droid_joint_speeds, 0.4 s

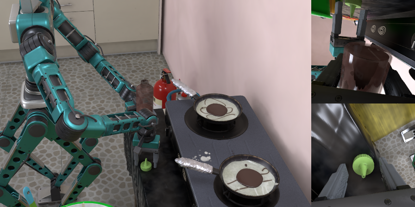R joints 30 59 -52 92 62 -74 -44, 403 -369 645, 0 0 -100, -94 34 0, 62. L joints 37 -2 -74 60 -25 19 59, 426 -249 744, 21 -97 -7, 98 21 0, 71. Torso joints 114. Camera 182 -1557 1752, 17 81 -57, 98 -19 2

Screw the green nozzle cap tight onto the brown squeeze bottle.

[-0.02, -0.06, -0.02, -0.10, -0.04, 0.06, -0.03, 0.34, 0.00, 0.00, 0.00, 0.00, 0.00, 0.00, 0.00, 0.34, 0.000]
